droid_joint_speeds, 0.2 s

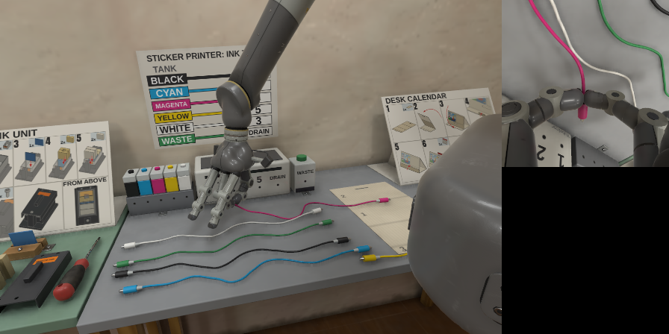R joints 32 56 27 98 -36 38 -105, 620 -68 52, 3 14 -99, -21 97 13, 0, tips 0 -14 158, 30 114 165, 0 7 160, -30 116 165. Torso joints 833. Base. Camera 122 332 405, 67 -64 -36, -71 -71 -6

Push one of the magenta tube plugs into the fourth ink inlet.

[0.37, -0.10, 0.02, 0.37, 0.47, -0.54, 0.68, 1.00, 0.000, 0.000, 0.000, 0.000, 0.004, -0.007, 0.000, 0.000, 0.000, 0.000, 0.006, -0.003, 0.000, 0.000, 0.000, 0.00]
